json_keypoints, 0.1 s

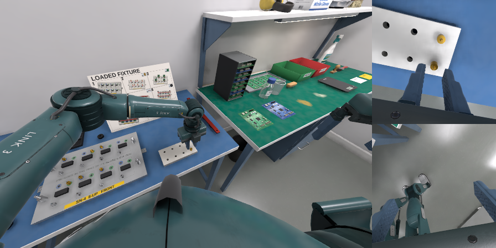R 266 -446 269, 0 0 -100, -39 -92 1, 110. L 437 -66 53, 0 0 -100, 34 -94 0, 26. Base. Camera 110 -8 532, 70 -7 -72, -10 -99 0
{"right": {"points": [266.5, -445.2, 388.6, 291.1, -385.8, 268.3, 240.8, -505.7, 269.0]}, "left": {"points": [437.2, -65.9, 173.3, 444.4, -87.2, 53.2, 428.9, -44.3, 53.3]}, "base": [0.0, 0.0, 0.000]}

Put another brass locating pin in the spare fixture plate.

{"right": {"points": [266.6, -445.6, 388.7, 291.1, -385.9, 268.4, 240.8, -505.7, 268.9]}, "left": {"points": [437.0, -65.7, 165.2, 444.4, -87.2, 45.2, 428.9, -44.2, 45.3]}, "base": [-0.2, 0.1, 0.000]}
